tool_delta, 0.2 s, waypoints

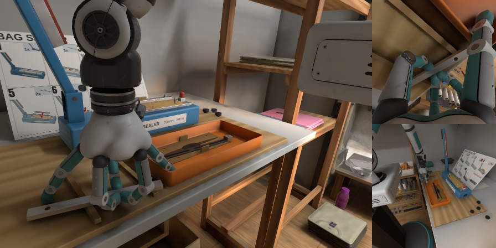R -95 243 312, 1 100 0, 44 0 -90, 13, tips 0 -15 132, 106 -34 136, 6 13 132, -7 13 133, -102 -33 138. Base. Camera 264, 2 33 94, 100 -6 0

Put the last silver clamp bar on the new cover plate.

R499500500500500500487t500515487i496501504m495487490r505486489l506502504 B500500500
